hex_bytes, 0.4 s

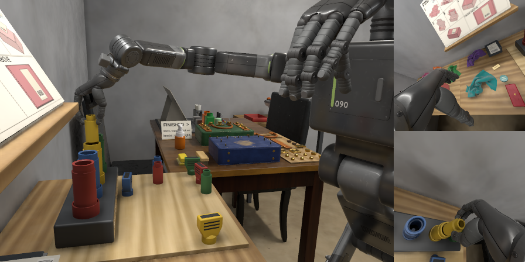R -301 169 849, 0 100 0, -99 0 12, 28, tips 16 24 124, 24 67 125, 6 66 126, -10 43 56, -22 42 51. L 162 28 399, 0 100 0, 84 0 54, 96, tips 15 12 123, 21 -106 124, 4 -106 125, -13 -107 122, -28 -104 102. Base. Camera 434, 0 22 97, 100 -2 0

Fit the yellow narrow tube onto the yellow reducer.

801815825800800800DD9800800800800800800800800800800800800800800800800800800800800800000800800800800800800800800800800800800800800800800800800
